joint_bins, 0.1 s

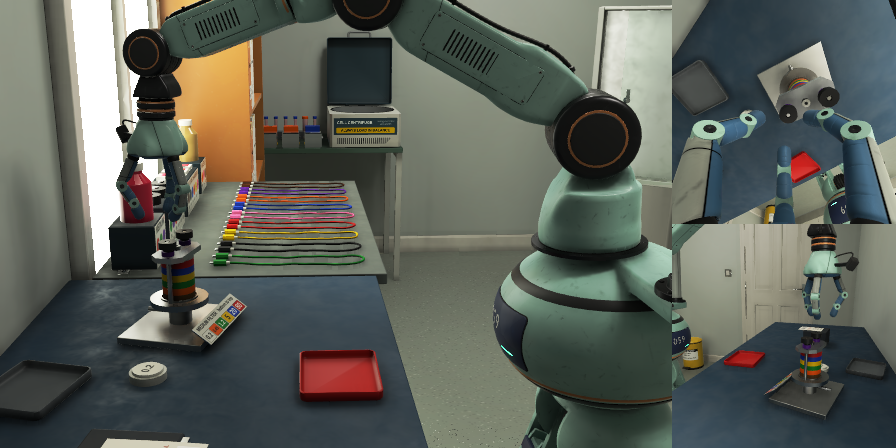R joints 12 49 57 1 69 149, 644 -141 226, 2 0 -100, -95 -32 -2, 50, tips 0 -33 147, 29 16 147, -28 17 147. Torso joints 319. Base. Camera 416 1029 516, -5 -96 -26, -100 5 0

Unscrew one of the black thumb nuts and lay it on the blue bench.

128 129 126 128 130 132 90 128 128 128 128 128 128 128 128 128 128 128 128 128
